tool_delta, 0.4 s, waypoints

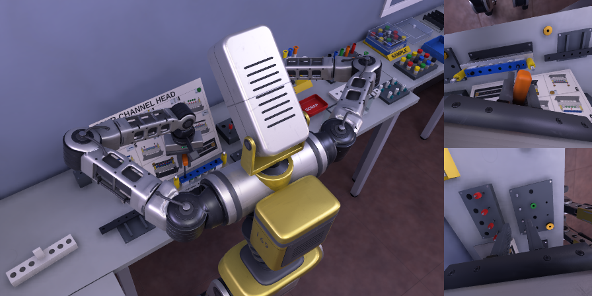R 183 1044 1051, 0 100 0, 56 0 -83, 27. L -86 1023 806, 0 100 0, -98 0 -20, 15. Base. Camera 1216, 2 76 65, 100 -3 0

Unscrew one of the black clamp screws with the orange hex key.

R500500500 L498499501501500391485 B500500500
